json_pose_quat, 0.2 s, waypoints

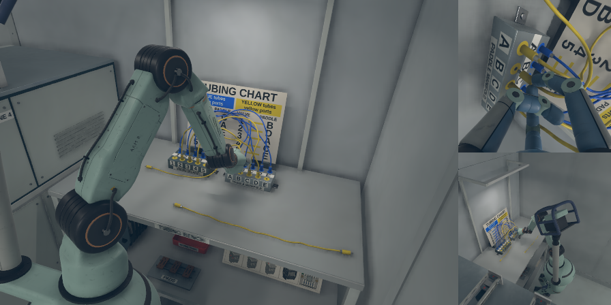R 542 -206 89, 82 -8 -57, 56 -16 82, 15, tips 0 28 100, 8 0 142, -10 1 143. Base. Camera -447 -423 712, 84 22 -49, 28 -96 4
{"arm": {"position": [0.542, -0.206, 0.089], "rotation": [0.325, 0.686, 0.562, 0.328], "gripper": 0.015, "thumb": [0.000, 0.028, 0.100], "index": [0.008, 0.000, 0.142], "middle": [-0.010, 0.001, 0.143]}, "base": [0.000, 0.000, 0.000]}

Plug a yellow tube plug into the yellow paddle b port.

{"arm": {"position": [0.541, -0.205, 0.083], "gripper": 0.000, "index": [-0.006, -0.002, 0.135], "middle": [0.004, 0.000, 0.135]}}
